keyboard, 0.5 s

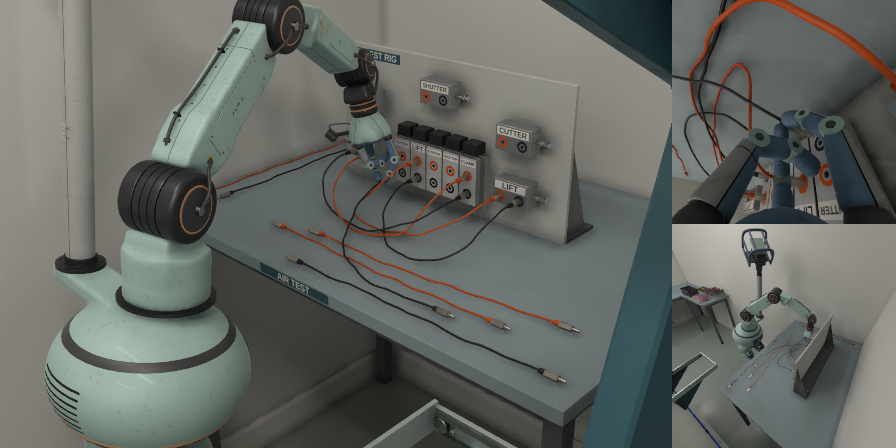R 71 711 1732, 20 97 -11, 72 -7 69, 14, tips 0 27 99, 9 1 143, -9 1 143. Base. Camera 778, -2 43 90, 100 4 0

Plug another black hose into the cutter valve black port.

> d5 f3 w2 x13 thumb 0 0 1
